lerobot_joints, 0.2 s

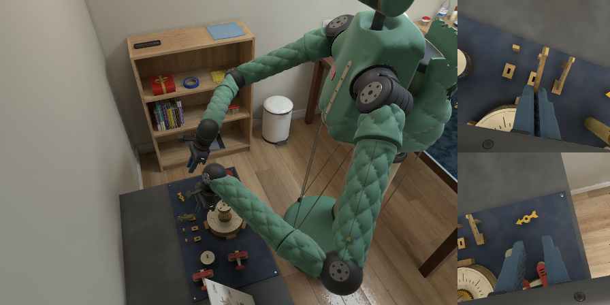R joints 60 14 -75 101 -141 89 62, 749 173 168, 42 13 -90, 29 -96 0, 22. L joints 36 58 -51 117 -140 85 72, 711 367 113, 36 15 -92, 39 -92 0, 3. Torso joints 797. Camera 564 1054 1136, 2 -71 -71, -100 1 -3
{"right_j1.pos": 60.0, "right_j2.pos": 13.9, "right_j3.pos": -75.3, "right_j4.pos": 101.0, "right_j5.pos": -141.5, "right_j6.pos": 88.8, "right_j7.pos": 61.8, "right_grip.pos": 20, "left_j1.pos": 35.9, "left_j2.pos": 58.0, "left_j3.pos": -50.7, "left_j4.pos": 117.2, "left_j5.pos": -139.6, "left_j6.pos": 85.3, "left_j7.pos": 72.2, "left_grip.pos": 3, "t1.pos": 796.7}

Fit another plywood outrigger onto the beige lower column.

{"right_j1.pos": 60.0, "right_j2.pos": 13.9, "right_j3.pos": -75.2, "right_j4.pos": 101.0, "right_j5.pos": -141.5, "right_j6.pos": 88.8, "right_j7.pos": 61.8, "right_grip.pos": 20, "left_j1.pos": 35.6, "left_j2.pos": 58.3, "left_j3.pos": -48.4, "left_j4.pos": 123.6, "left_j5.pos": -139.0, "left_j6.pos": 95.9, "left_j7.pos": 85.3, "left_grip.pos": 0, "t1.pos": 796.7}
